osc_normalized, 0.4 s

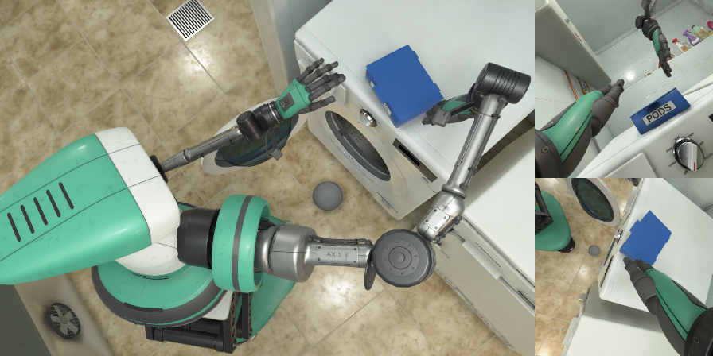R 347 -627 1011, -48 -31 -82, 69 45 -57, 29, tips 56 104 74, 27 143 97, 5 153 101, -18 145 97, -40 123 85. L 481 -336 907, 45 -77 -45, -23 39 -89, 1, tips 56 -104 74, 25 -132 108, 4 -106 127, -16 -134 108, -40 -123 85. Camera 42 -378 1904, 20 17 -97, 13 -98 -15

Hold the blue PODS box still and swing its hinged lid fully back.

[0.016, 0.000, -0.206, -0.001, 0.018, -0.001, 0.38, 0.000, 0.000, 0.000, 0.000, 0.000, 0.000, 0.000, 0.000, 0.000, 0.000, 0.000, 0.000, 0.000, 0.000, 0.000, 0.005, 0.001, -0.217, 0.001, 0.018, 0.000, 1.00, 0.000, 0.000, 0.000, 0.000, 0.000, 0.000, 0.000, 0.026, -0.005, 0.000, 0.000, 0.000, 0.000, 0.000, 0.000]
